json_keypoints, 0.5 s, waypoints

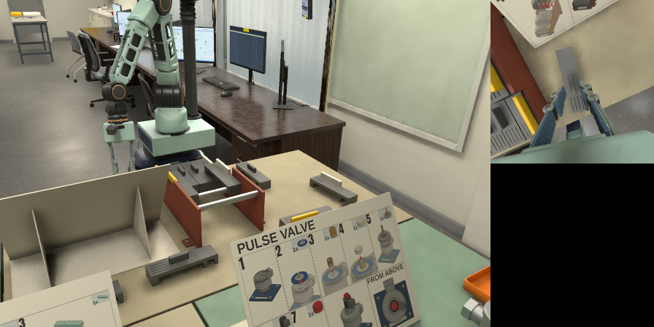R 288 -261 951, 24 -5 -97, -21 -98 0, 34. Base. Camera 1519 -496 1557, -79 45 -42, 49 87 2
{"arm": {"points": [259.4, -255.1, 1067.1, 293.7, -235.1, 950.7, 282.6, -287.8, 950.9]}, "base": [0.0, 0.0, 0.000]}

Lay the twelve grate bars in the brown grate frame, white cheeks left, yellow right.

{"arm": {"points": [276.0, -257.8, 1027.3, 308.7, -237.4, 910.5, 297.2, -290.1, 910.5]}, "base": [0.0, 0.1, 0.000]}
